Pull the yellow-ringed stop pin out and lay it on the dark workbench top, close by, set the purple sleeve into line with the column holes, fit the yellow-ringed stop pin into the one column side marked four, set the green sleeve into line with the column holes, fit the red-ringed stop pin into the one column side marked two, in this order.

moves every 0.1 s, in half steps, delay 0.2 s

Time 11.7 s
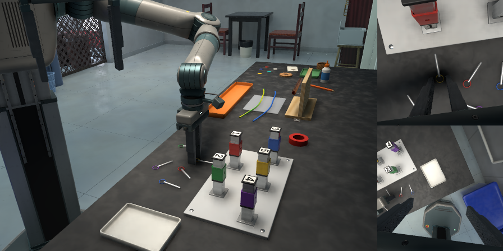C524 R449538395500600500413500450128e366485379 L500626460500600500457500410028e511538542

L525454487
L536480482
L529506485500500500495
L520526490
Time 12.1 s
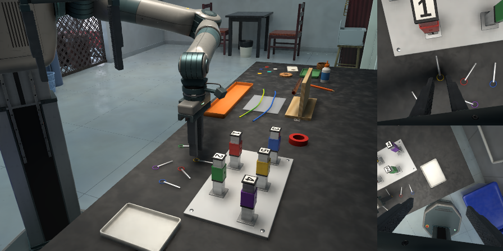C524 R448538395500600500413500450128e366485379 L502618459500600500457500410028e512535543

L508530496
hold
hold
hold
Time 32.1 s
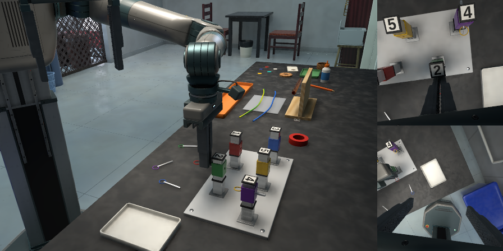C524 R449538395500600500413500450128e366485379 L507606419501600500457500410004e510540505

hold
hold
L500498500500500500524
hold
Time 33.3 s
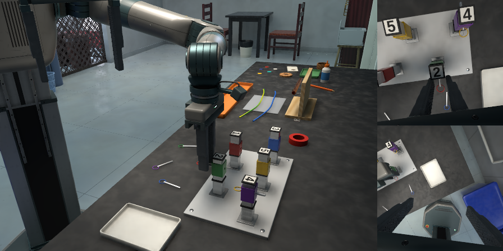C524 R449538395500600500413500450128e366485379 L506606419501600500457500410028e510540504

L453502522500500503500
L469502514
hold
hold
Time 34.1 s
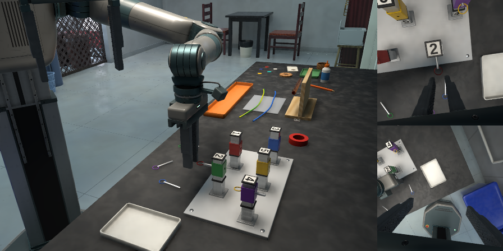C524 R449538395500600500413500450128e366485379 L497607424500600500457500410007e510542508

L500498500
L512498494
L524498488
L531496483
L533496483
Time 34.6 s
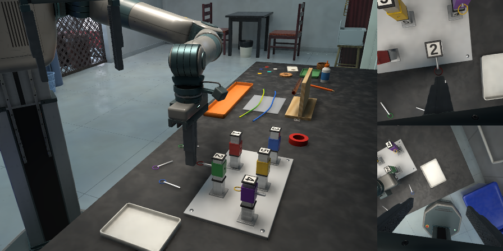C524 R449538395500600500413500450128e366485379 L498607424500600500457500410000e510542508

L537498481
L531498486
L520498490
R496498502
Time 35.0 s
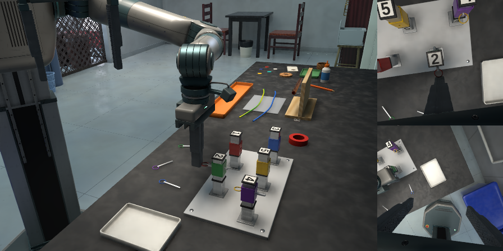C524 R448538395500600500413500450128e366485380 L502607422499600501457500410000e509541506

hold
hold
R497498500
hold
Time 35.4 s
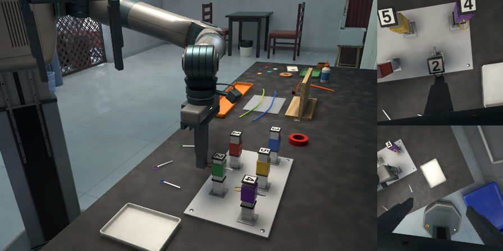C524 R448538395500600500413500450128e366485379 L504607420499600500457500410000e509541505

L496492502500500497510
L483484509500500497506
L471462515500500500519
L466428515500500500500e510470503
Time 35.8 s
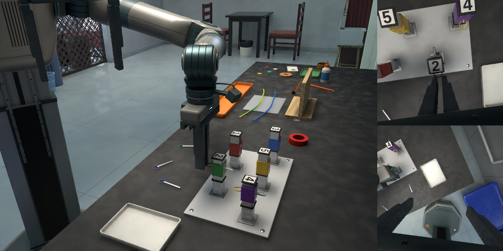C524 R449538395500600500413500450128e366485379 L504607420500600500457500410007e509541505

L469398514500500500540
L473376512500500500528
L476380512500500500519
L483398509
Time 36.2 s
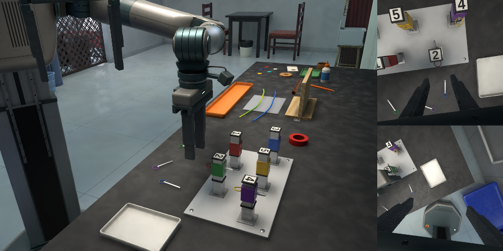C524 R449538395500600500413500450128e366485379 L500596423500600500457500410057e511537507

L487430507
L491460506
L493482502
hold
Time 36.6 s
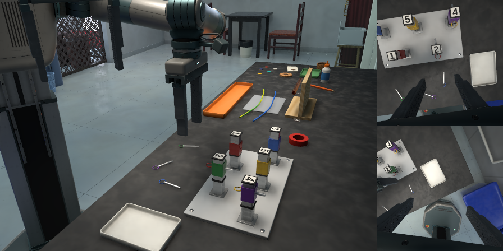C524 R448538395500600500413500450128e366485379 L497581424500600500457500410069e513531506

hold
hold
hold
hold
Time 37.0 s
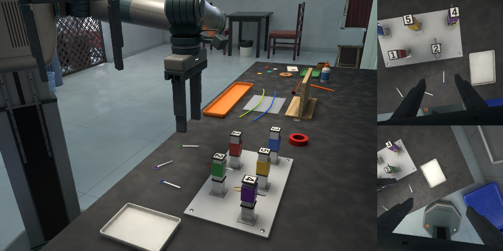C524 R449538395500600500413500450128e366485379 L497580424500600500457500410069e513530506

hold
hold
hold
hold
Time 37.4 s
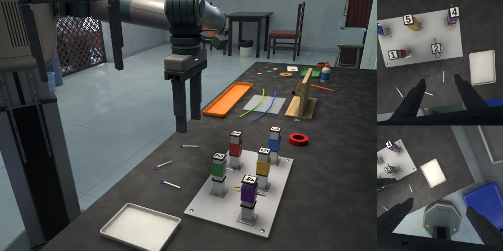C524 R449538395500600500413500450128e366485379 L497580424500600500457500410069e513530506

hold
hold
hold
hold
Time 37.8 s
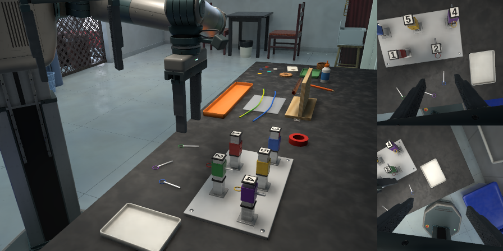C524 R449538395500600500413500450128e366485379 L497580424500600500457500410069e513530506

done
